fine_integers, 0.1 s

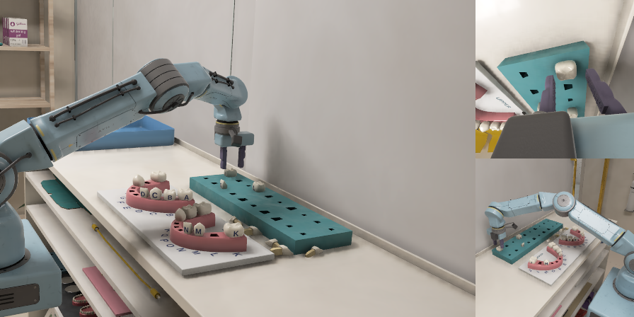R 705 199 67, 0 0 -100, 100 0 0, 44. Base. Camera -87 -1200 471, 50 84 -23, 87 -50 6
70457,19919,6748,22194,22189,-36,4388,0,0,0

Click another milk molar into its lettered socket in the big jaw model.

70423,20002,6148,22348,22149,15,4388,-1,-5,0
